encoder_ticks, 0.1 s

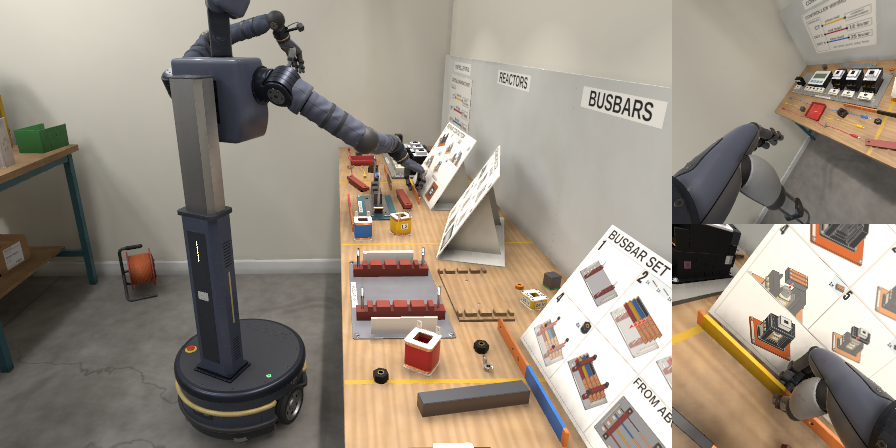R joints 33 48 -39 68 22 -64 72, 584 -519 872, 0 0 -100, 59 -80 0, 6, tips 15 36 125, 21 57 126, 4 57 126, -13 56 122, -28 59 109. L joints 115 18 -81 98 79 -97 78, 512 -2 1338, 0 0 -100, -100 0 0, 96, tips 15 12 123, 21 -106 124, 4 -106 125, -13 -107 122, -28 -104 102. Torso joints 819. Base. Camera -1324 -1133 1464, 83 43 -36, 45 -89 -1
2421,2596,1603,2823,2297,1320,2864,6,15,36,125,21,57,126,4,57,126,-13,56,122,-28,59,109,3352,2256,1131,3158,2947,946,2933,96,15,12,123,21,-106,124,4,-106,125,-13,-107,122,-28,-104,102,819,0,0,2048

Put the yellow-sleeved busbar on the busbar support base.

2422,2596,1603,2823,2298,1320,2864,0,15,41,125,21,57,126,4,51,126,-12,52,122,-27,53,109,3352,2256,1131,3158,2947,946,2932,96,15,12,123,21,-106,124,4,-106,125,-13,-107,122,-28,-104,102,819,0,0,2048
